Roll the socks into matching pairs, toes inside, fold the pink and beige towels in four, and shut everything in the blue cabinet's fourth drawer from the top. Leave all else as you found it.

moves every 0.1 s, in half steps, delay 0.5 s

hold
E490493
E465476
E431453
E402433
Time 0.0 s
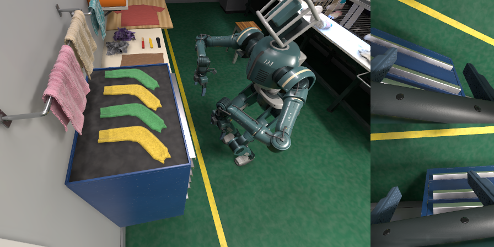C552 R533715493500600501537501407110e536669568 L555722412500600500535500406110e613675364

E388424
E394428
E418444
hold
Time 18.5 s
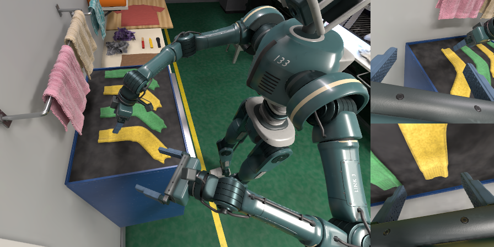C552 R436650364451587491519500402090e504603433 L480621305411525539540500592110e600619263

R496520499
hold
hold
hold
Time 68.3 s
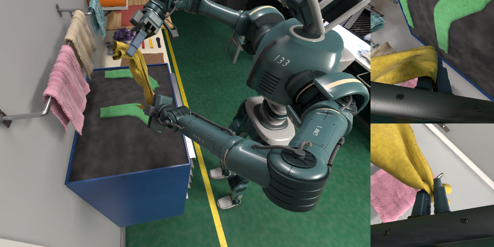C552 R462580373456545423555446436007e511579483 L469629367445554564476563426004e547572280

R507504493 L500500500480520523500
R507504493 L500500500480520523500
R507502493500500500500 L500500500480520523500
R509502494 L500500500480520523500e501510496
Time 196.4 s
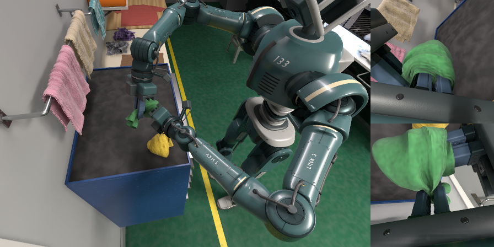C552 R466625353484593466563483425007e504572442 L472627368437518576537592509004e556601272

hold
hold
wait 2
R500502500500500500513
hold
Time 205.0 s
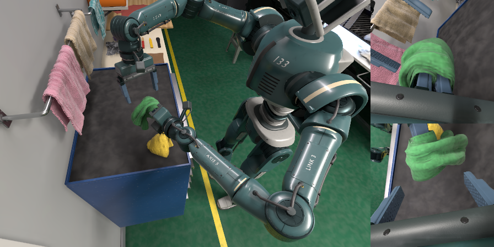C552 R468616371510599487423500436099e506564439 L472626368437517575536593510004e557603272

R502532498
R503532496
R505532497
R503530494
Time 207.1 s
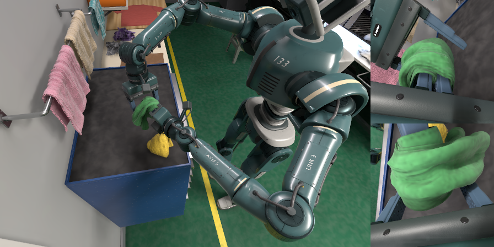C552 R470634369510599487423500436076e504571440 L472626368437517575536593510004e557603272

R500500500500500500496
hold
R500500500500500500496
hold
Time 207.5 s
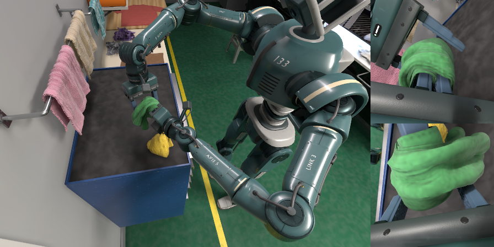C552 R470634369510599487423500436068e504571440 L472626368437517575536593510004e557603272

R500500500500500500496
hold
R500500500500500500496
hold
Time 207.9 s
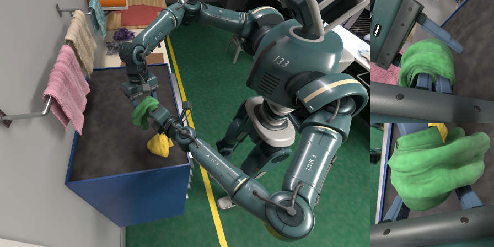C552 R470634369510599487423500436064e504571440 L472626368437517575536593510004e557603272

R500500500500500500496
hold
R500498500500500500496
hold
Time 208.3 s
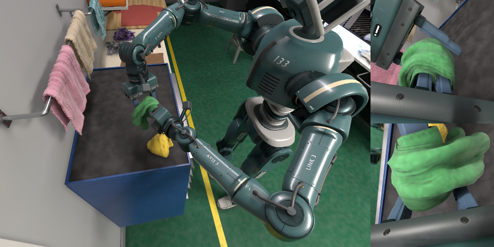C552 R470634369510599487423500436052e504571440 L472626368437517575536593510004e557603272

R500500500500500500496
hold
R500500500500500500496
hold
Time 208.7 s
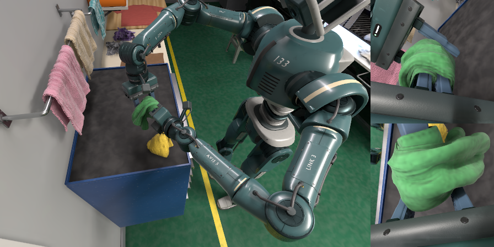C552 R470634369510599487423500436048e504571440 L472626368437517575536593510004e557603272

R500500500500500500496
hold
R500500500500500500496
hold
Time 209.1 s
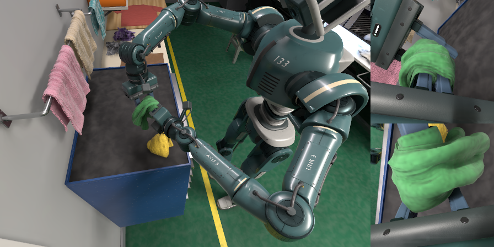C552 R470633369510599487423500436037e504571440 L472626368437517575536593510004e557603272

R500500500500500500496
hold
R500500500500500500495
hold
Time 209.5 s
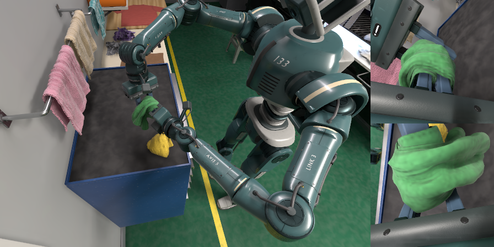C552 R470633369510599487423500436029e504571440 L472626368436517575536593510004e557603272

hold
R500500498500500500496
hold
R500500498500500500496
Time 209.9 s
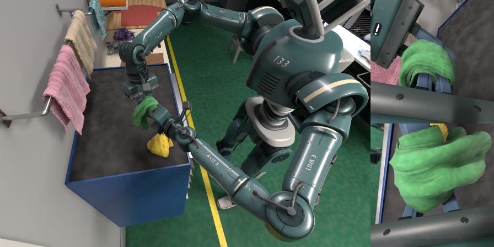C552 R470633369510599487424500436021e504571440 L472626368436517575536593510004e557603272

hold
R500500498500500500497
hold
R500498498500500500497
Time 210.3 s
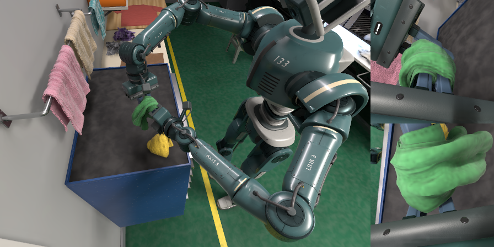C552 R470634369510599487424500436017e504571440 L472626368436517575536593510004e557603272

hold
R501500496500500500497
hold
R500500498
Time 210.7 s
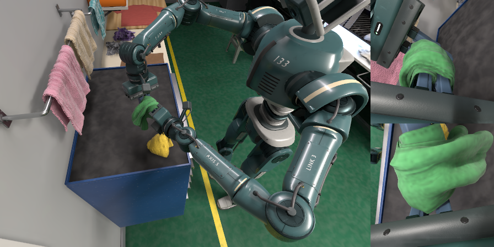C552 R470634370510599487424500436010e504571440 L472626368436517575536593510004e557603272

hold
hold
R500500498500500500505 L500500502500502500510
L500500502500502500509
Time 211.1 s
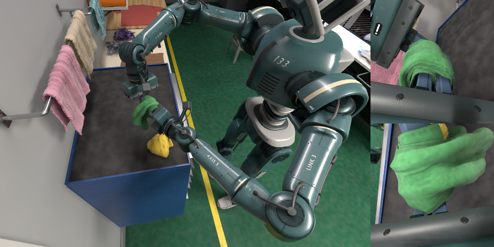C552 R470634369510599487424500436003e504571440 L472626368436517575536593510004e557603272

hold
hold
hold
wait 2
L502500500507498493500
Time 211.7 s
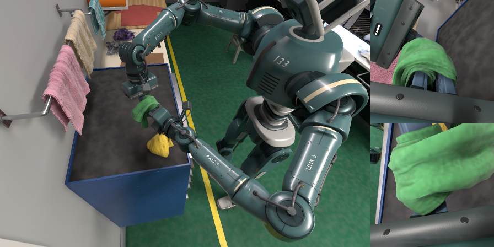C552 R470634369510599488424500435003e504571440 L472626368437517576536593509013e557603272

L504500499515496485500
L507500497516496481500
L505498497516496481500
R500500500 L505498497518496481500
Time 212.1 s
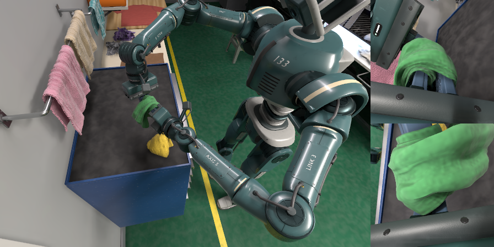C552 R470634369510599488424500435003e504571440 L472626368437517576536593509013e557603272

L505500497518496481500
L505498497516496481500
L505498495516496481500
L505498495516496481500
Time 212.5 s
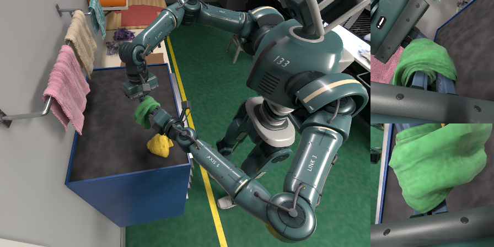C552 R470633369510599487424500435003e504571440 L472626367436517575545587519013e557604271

L503498494518496481500
L503498494517496483500
L505500495515498483500
L505498495516498481500
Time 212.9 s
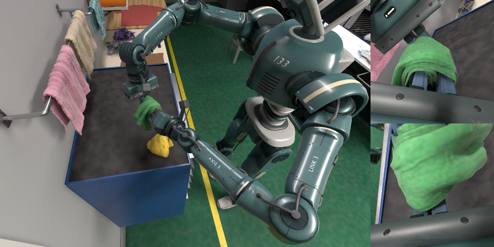C552 R470633369510599487424500435003e504571440 L473626367436517575557576531013e558604271

L503498494516496481500
L505500495516496481500
L505500495516496481500
L505498495515496483500
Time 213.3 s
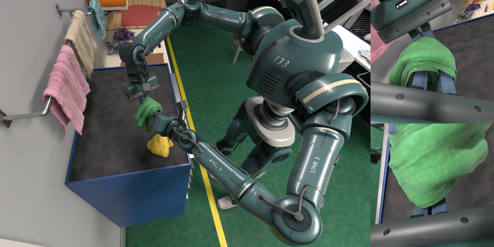C552 R470633369510599487424500435003e504571440 L474626366436516575565564541013e560604270

R500500500 L503498496515496483500
L503500496510498490500
hold
hold
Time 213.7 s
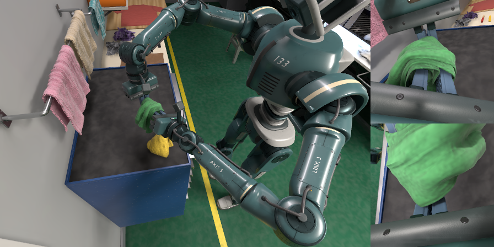C552 R470633369510599487424500436003e504571440 L475626365437517576572549550013e561603269

L500500500500500500500
hold
hold
hold
